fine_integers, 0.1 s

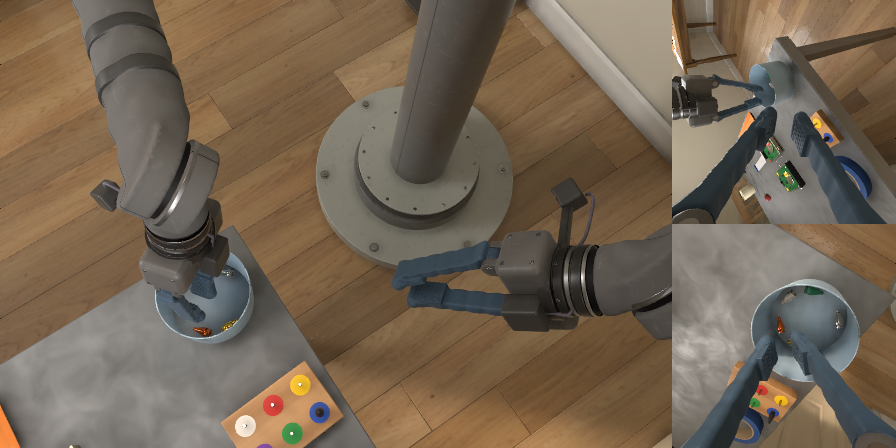R 662 2 91, 23 7 -97, -93 -28 -24, 17. L 517 208 196, 34 -69 -64, 1 68 -73, 17. Camera 697 232 859, -26 -19 -95, -59 81 1
66216,221,9092,-23615,17467,-2087,1672,51725,20848,19559,-1842,25858,-11202,1706

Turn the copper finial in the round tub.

66880,326,6192,-23900,17040,-2034,1672,51730,20830,19580,-1843,25860,-11203,1706
